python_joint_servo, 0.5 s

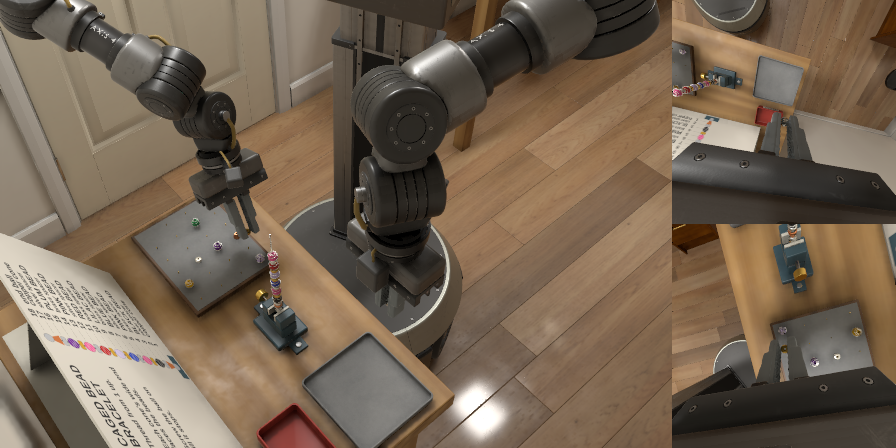R joints 81 17 -113 111 -46 -27 -69, 449 -25 78, 19 36 -91, 88 -47 0, 11. L joints 112 26 -122 79 -71 24 118, 609 281 277, 0 -1 -100, 40 92 0, 11. Torso joints 831. Base. Camera 1091 430 1045, -57 -26 -78, -41 91 0
right.servo_j([1.410, 0.304, -1.967, 1.933, -0.796, -0.478, -1.206])
right.gripper.move(0.011)
left.servo_j([1.951, 0.448, -2.133, 1.382, -1.245, 0.410, 2.063])
left.gripper.move(0.011)
torso.move(0.831)
base.move(0.000, 0.000, 0.000)

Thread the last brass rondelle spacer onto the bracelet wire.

right.servo_j([1.631, 0.221, -1.857, 1.916, -0.941, -0.262, -1.025])
right.gripper.move(0.008)
left.servo_j([1.952, 0.449, -2.133, 1.382, -1.245, 0.411, 2.063])
left.gripper.move(0.000)
